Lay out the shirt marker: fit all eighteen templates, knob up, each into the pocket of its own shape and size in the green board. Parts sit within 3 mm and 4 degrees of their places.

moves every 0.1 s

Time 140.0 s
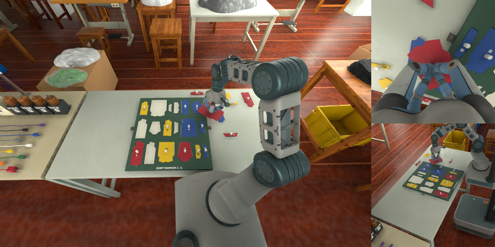C557 R534668383500600500407501537005t500490657i513500657m500514658r488500657e556567325 E496556

R438500512500519500500
R438500511500519500500
R438499511501519501500
R438499511501519501500
R439500511500519500500e462517517
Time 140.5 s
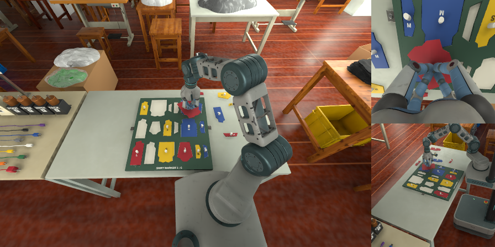C557 R502668390500600500425500566005t500490657i513500657m500514658r488500657e537572335 E496556

R438500511500518500500
R438500511501518501500
R438500511501519501500
R443501510500518500500
R450502509500515500500
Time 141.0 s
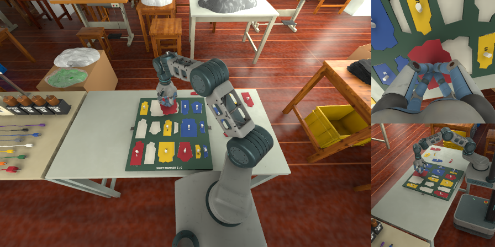C557 R470668395501600499451501587005t500490657i513500657m500514658r488500657e515581344 E496556

R460503507501512501500
R470504506501509501500
R480504504501506501500t500521487i470501479r529501479
R488504502501503500500
R494503501
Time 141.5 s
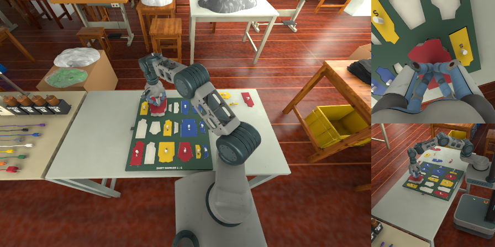C557 R455670398500600500465501594005t500490657i513500657m500514658r488500657e503587347 E496556

R498501500500501500500
hold
hold
Ri470501478r530501479
R500500500i470501478r530501479
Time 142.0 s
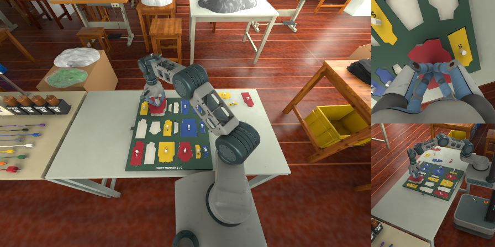C557 R455670398500600499466501594005t500490657i513500657m500514658r488500657e502588347 E496556

R501505500501499501500i470501478r530501479
R502510500i470501478r529501479e503506501
R502511500i470501478r529501479
R500510500i470501478r530501479
R499508500i470501478r530501479
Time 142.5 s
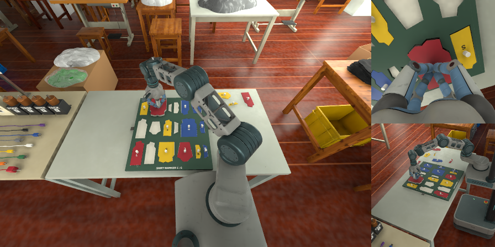C557 R455675398500600500465500594005t500490657i513500657m500514658r488500657e503590347 E496556

R500507499i470501478r530501479
R501506500i470501478r529501479
R500505500i470501478r529501479
Ri470501478r529502479
Ri470502478r529502479
Ri470502478r529502479
Ri470502478r529502479
Ri470502478r529502479
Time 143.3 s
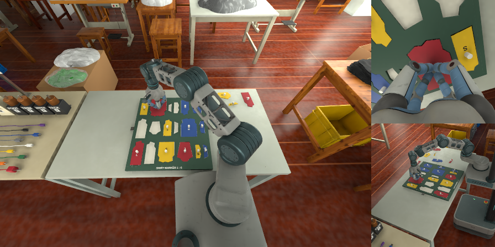C557 R455677398499600501465499594005t500490657i513500657m500514658r489500657e502591348 E496556

R500502499i470502478r529502479
R500501497i470502478r529502480
R502501498i470502478r529502480
R504499501t500521488i470502478r529502479
R503499503i470502478r529502480
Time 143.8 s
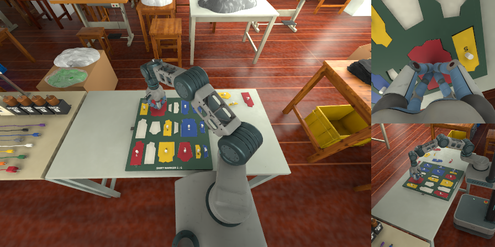C557 R455677398499600501465499594005t500490657i513500657m500514658r489500657e503590347 E496556

R500499505i470502478r529502480
R498500504i470502478r529502480
R496500501t500521487i470502478r529502479
R497500499i470502478r529502479
R500499497500500500500i470502478r530502479
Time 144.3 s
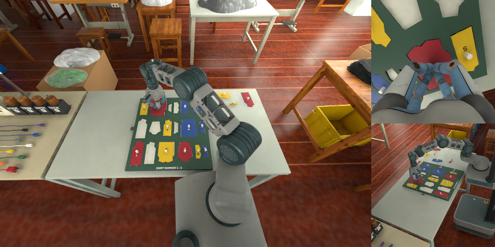C557 R455677398500600500465500594005t500490658i513500657m500514658r488500657e502591348 E496556

R501500497i470502478r530502479
R501501501i470502477r529502479
R501501502i470502477r529502479
Ri470502477r529502479
Ri470502478r529502480
Ri470502478r529502480
Ri470502478r529502480
Ri470502478r529502480
Ri470502477r529502479
R500501501i470502477r529502479
Ri470502478r529502480
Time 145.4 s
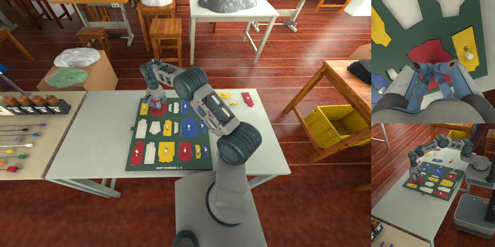C557 R455677398500600500465500594005t500490658i513500656m500514658r488500657e502591348 E496556

Ri470502478r529502480
Ri470502478r529502480
Ri470502478r529502480
Ri470502478r529502480
Rt500516491i476502484m500474483r523502485
Rt500505498i491501496m500491496r508501496
R501500501t500499500i501500500m500501500r499500500
R501499501t500497500i503500500m500503500r497500500
R501498501t500495499i505500499m500505499r495500499
R500493500t500486499i513500500m500512499r487500500
R501487500i512500500m500508499r490500500
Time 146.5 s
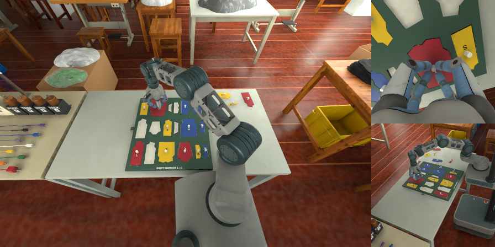C557 R455675398500600500465500594025t500479657i522500657m500523657r479500657e503590348 E496556

R505485502500502500500t500493500i506500501m500505500
R511485506500505500500i500500501
R521487512500508500500i498500500
R529489516500511500500r500500501
R539493521500516500500m500499500
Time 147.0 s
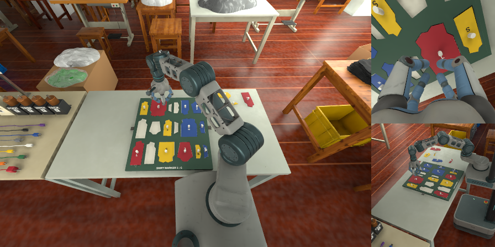C557 R465668404500600500478500598031t500475657i525500657m500525657r475500657e508586348 E496556

R546496526500519500500e526500510
R550498528500520500500e527503512
R550499528500520500500
R550500527500520500500
R550500527500519500500
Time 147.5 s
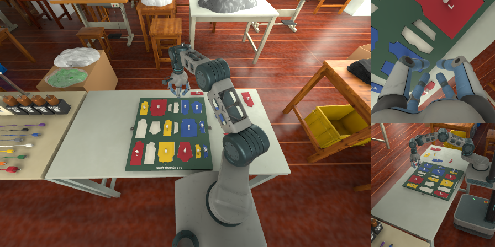C557 R491668418500600500514500599030t500475657i525500657m500524657r475500658e522586354 E496556

R550500528500520500500
R549500527500520500500
R543501524500517499500
R537503520500514499500
R527504516500511500500
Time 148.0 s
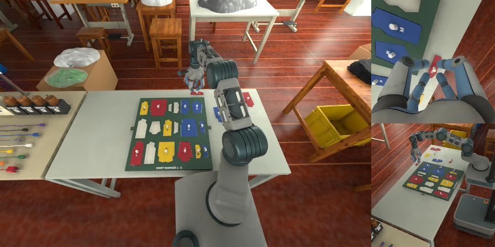C557 R514668430500600500544500590030t500475657i525500657m500524657r475500658e531591361 E496556

R520505512500508500500
R513504507501505500500
R506504504501503500500
R503502502
hold
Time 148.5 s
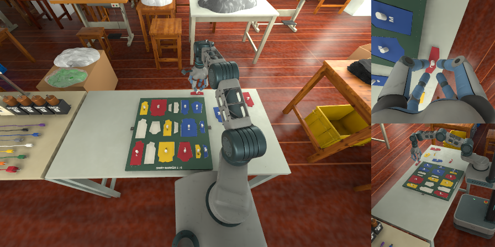C557 R519670433499600500550500587030t500475657i525500657m500524657r475500658e534594363 E496556

hold
hold
hold
R500507500e501506502
R499515500t500505500i495500500m500495500r506500500e501509502
R500518500
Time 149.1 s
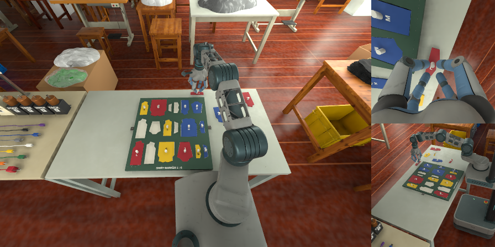C557 R518674433500600500550500587026t500478657i522500657m500522657r478500658e534596363 E496556

R500516500t500505500i495500500m500495500r506500499
R500512499t500505500i495500500m500495500r506500499
R500508500t500505500i495500500m500495500r506500500
R500504500t500505500i495500500m500495500
Rt500505500i495500500m500495500r505500500
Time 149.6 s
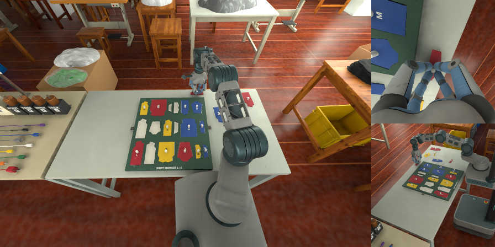C557 R518679433500600500550500587011t500485658i515500658m500515658r486500658e534598364 E496556

Rt500505500i495500500m500495500r505500500
Rt500501499i498500499m500498499r502500499
Rt500508495i487500492m500487492r514500492
Rt500516490i475500484m500475484r525500483
Rt500521487i469500478m500469478r531500477
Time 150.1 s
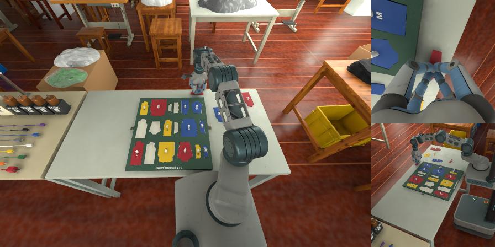C557 R518679433499600500550500587006t500488657i513500657m500512657r488500657e534598364 E496556

R500500500m500470479r530500478
Rt500519488
R500497500
R500490500
R498484498500502499500
R495480495500506499500
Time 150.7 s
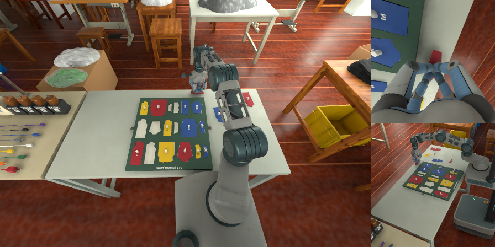C557 R518675433500600500551500586005t500488656i513500657m500512657r489500657e534596363 E496556

R489481490500513500500
R484484484500521500500
R478488477500529500500
R472492472500536500500
R469495469499541501500e492481482
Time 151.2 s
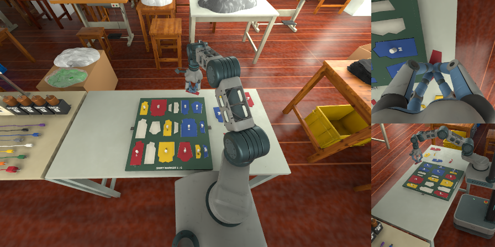C557 R509668423500600501582499558005t500488656i513500657m500512657r489500657e530585357 E496556

R468498468499542501500
R468499467499542500500
R467499467500542500500
R469500469500540500500
R474502473500535500500
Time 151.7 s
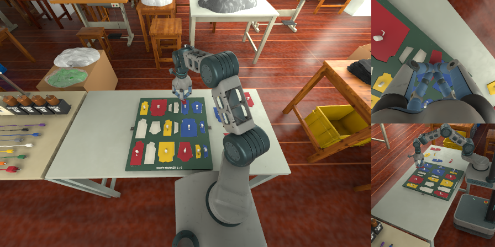C557 R492668407500600501599500486005t500488656i513500657m500512657r489500657e524576347 E496556

R479503479499528500500
R484504485499521501500
R489504490500514501500
R494504494500508500500
R497503497500504500500
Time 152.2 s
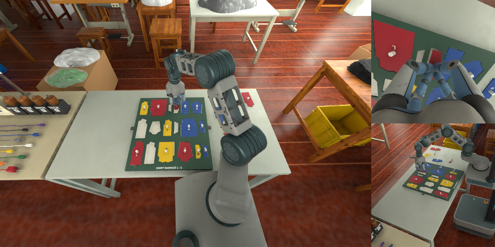C557 R484669399500600500589500453005t500488656i513500657m500512657r489500657e520574344 E496556

hold
hold
hold
hold
R499505499500498500500
R499510499500497500500
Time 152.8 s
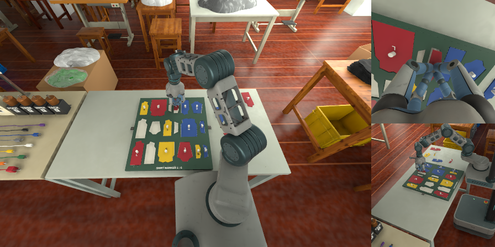C557 R484671399500600500588500453005t500488656i513500657m500512657r489500657e519574344 E496556

R499512499
R500511500
R500509500
R500507500e501506502
R500505500
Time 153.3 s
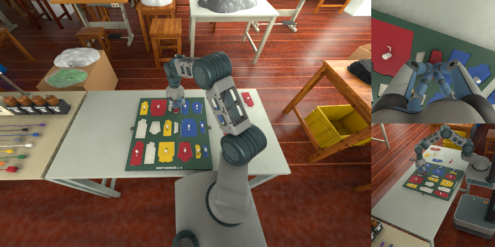C557 R483676399500600500589500455005t500488656i513500657m500512657r489500657e519576346 E496556

R501504500
R500503500
hold
hold
R500500500t500514492i477500485m500477485r523500485
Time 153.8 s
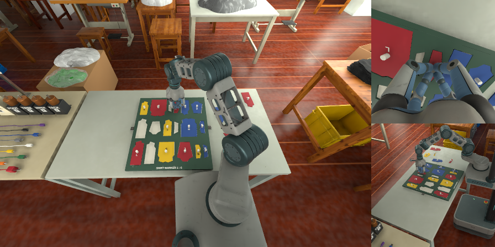C557 R484677399500600500589500455005t500488656i513500657m500512657r489500657e519577346 E496556

R500499500t500505498i492500496m500492496r508500496
Rt500499500i501500500m500501500r499500500
R500497500t500497500i503500500m500503500r497500500
R500492500t500495500i505500500m500505500r495500500
R501487500t500489500i510500500m500511500r488500500
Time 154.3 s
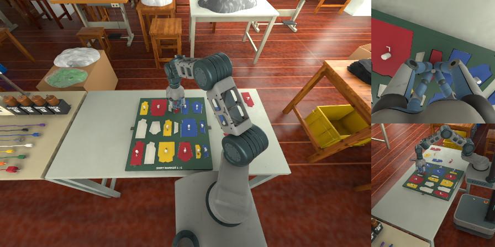C557 R484676399500600500589500455013t500484657i516500657m500516657r485500657e519576345 E496556

R507485499t500491500m500509500r490500500
R514485497i506500500
R526487495i502500500r498500500
R538490493
R551493491
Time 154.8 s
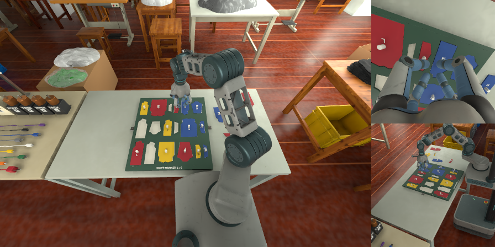C557 R494669397500600500589500455030t500475657i525500657m500524657r476500657e527571341 E496556

R559495489
R563497488
R564499488t500500501
R564500488e539493484
R563501488
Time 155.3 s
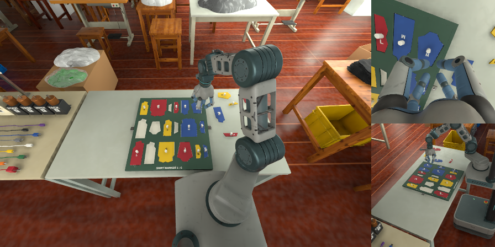C557 R526668390500600501589501455031t500475658i525500657m500525657r476500657e547564333 E496556

R557501489
R547502491
R535503494
R526505495
R516505497
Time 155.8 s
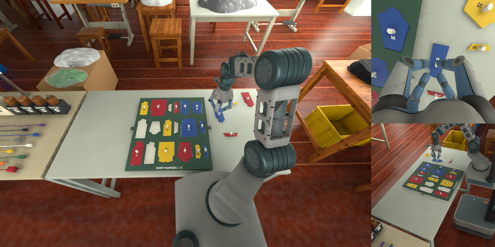C557 R548669386500600500589501455030t500475658i525500657m500525657r476500657e559562328 E496556

R509504498
R504502499
hold
hold
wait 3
R499500500
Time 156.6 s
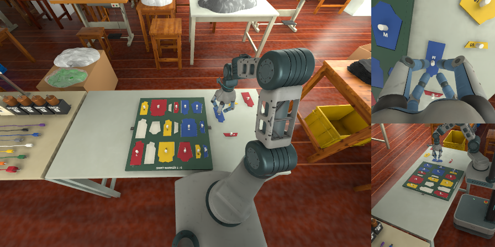C557 R551670385500600500589500455030t500475658i525500657m500525657r476500657e560562328 E496556

hold
hold
hold
R500507500
R500515500t500506500i496500500m500496500r505500500
R499518500
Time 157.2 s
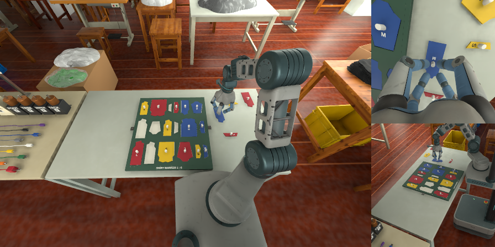C557 R551673385500600500589500455029t500477658i524500657m500524657r476500657e560563329 E496556

R499515500t500506499i496500500m500496500r505500500
R500512499t500506499i496500500m500496500r505500500
R500508499t500505500i496500500m500496500r505500500
R500505500t500504500i496500500m500496500r505500500
Rt500504500i496500500m500496500r505500500
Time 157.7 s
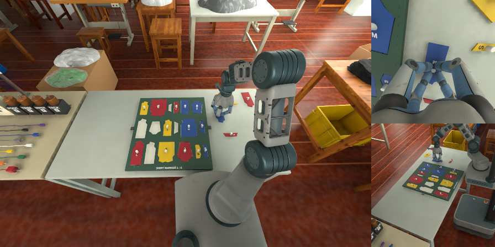C557 R551679385500600500589500455013t500486657i518500657m500518657r484500657e559565332 E496556

Rt500505500i496500500m500496500r505500500
Rt500505500i496500500m500496500r505500500
Rt500499500i495500500m500501500r500500499
Rt500508495i489500494m500488494r512500493
Rt500516490i478500486m500476486r524500485
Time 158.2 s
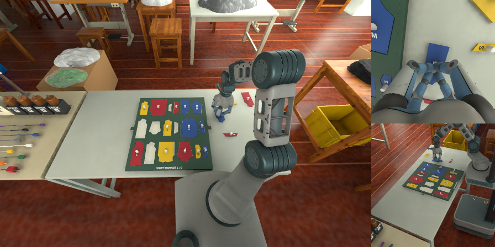C557 R551679385500600500589500455007t500489657i513500657m500515657r488500657e559565332 E496556

Rt500517490i478500485m500475485r525500484
Rt500514492i479500487m500478486r523500486
R500496500
R500490500
R497484498500497500500
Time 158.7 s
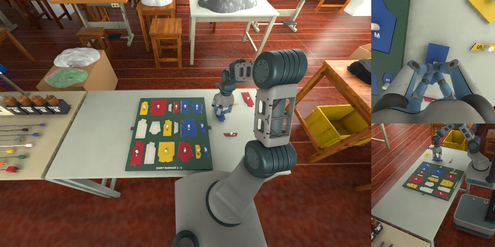C557 R551676385500600500589500455006t500490657i513500657m500515657r488500657e559565331 E496556

R492481495500493500500
R484481490500486500500
R474484484500477500500
R464488476500468499500
R455492471500460499500t500516491i477500485m500475484r525500484
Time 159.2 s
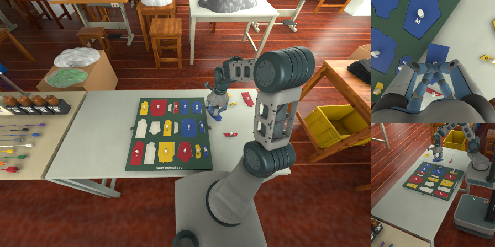C557 R538668377500600501600500493006t500490657i513500657m500515657r489500657e556559323 E496556

R450496468499456500500t500518489i474500482m500472481r528500481
R448499467499454500500t500519488i471500480m500469479r530500479e484497487
R448500466499454500500e484499488
R448499466499454500500
R448499466499455500500i471500479
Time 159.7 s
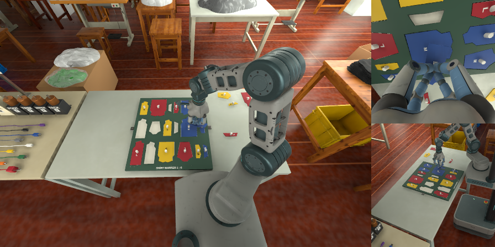C557 R510667360501600500572499569005t500490656i513500657m500514657r489500657e547557316 E496556

R447500467500455500500
R448500466500454501500
R448500467499454501500
R448500467499454500500
R448500467500454500500
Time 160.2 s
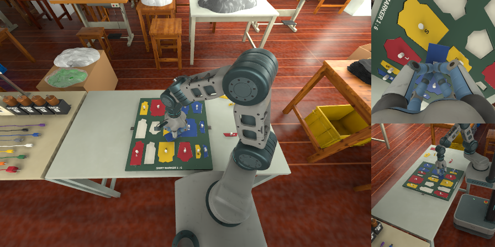C557 R483667342500600500497500600005t500490656i513500657m500514657r489500657e533557313 E496556

R448500466500454500500
R449500466500455500500
R452501468499458500500
R458502473499463501500
R466503479500470501500
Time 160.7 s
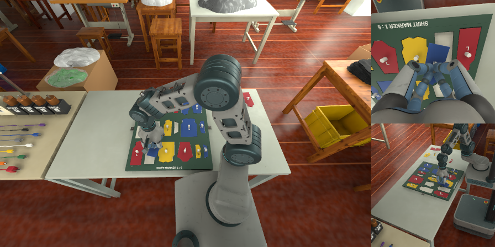C557 R459668327500600500429500571005t500490656i513500657m500514657r489500657e516560312 E496556

R475503484500477501500
R483504489500485500500
R491504494500491500500
R496503497t500517490i474501482m499472481r527501482
R498501499500498501500t500513493i479501487m499477486r521501487
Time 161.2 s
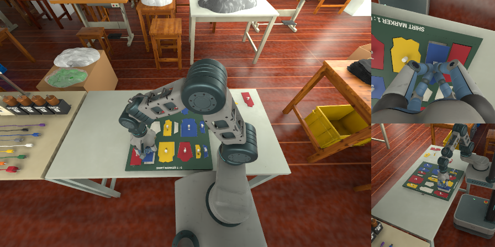C557 R452670322500600500416500555006t500490656i513500657m500514657r489500657e509562311 E496556

Ri479501487m499477486r521501487
Ri479501487m499477486
Ri479501487m499477486r522501487
R501501500
R502506500
R503510500500501500500
